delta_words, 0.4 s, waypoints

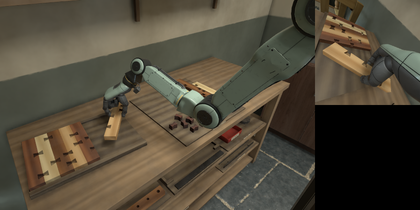R -196 565 765, -2 100 -1, -100 -2 1, 27, tips 20 25 149, 19 87 150, 8 54 76, -13 52 68. Base. Camera 649, 0 56 83, 100 0 0

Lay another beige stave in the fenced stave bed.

R left 55 up 1 near 45 tipnear 1 ccw 25 close 15t503533491i505468490m500499501r500500500 B500500500
